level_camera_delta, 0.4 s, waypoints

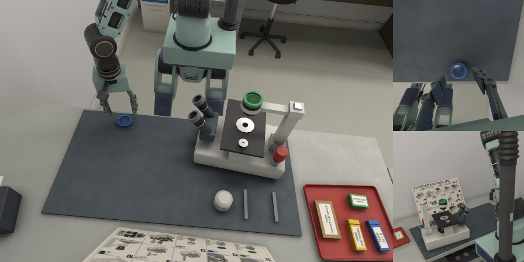R -218 690 540, 0 100 0, -98 0 -18, 70. Base. Camera 767, 4 83 56, 100 -5 0

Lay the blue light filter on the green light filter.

R500540500
